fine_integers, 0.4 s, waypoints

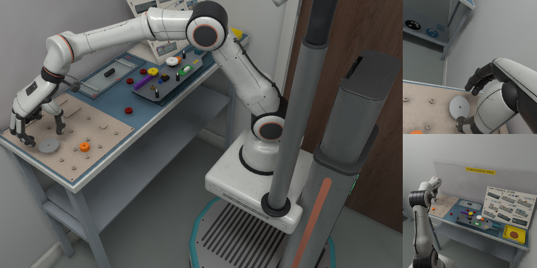R 633 413 61, 1 1 -100, 45 90 1, 65, tips 21 23 177, 34 109 178, 8 109 178, -14 57 94, -30 56 84. Base. Camera -232 810 872, 40 -59 -70, -83 -56 0
63318,41266,6060,7175,30551,127,6479,2129,2315,17650,3351,10905,17772,848,10942,17815,-1393,5696,9379,-3032,5566,8414,0,0,0

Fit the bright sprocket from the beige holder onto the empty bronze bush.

63441,41306,2032,7163,30535,242,6458,2075,2262,17648,3346,10831,17772,847,10928,17813,-1396,5701,9396,-3007,5524,8324,6,-2,4
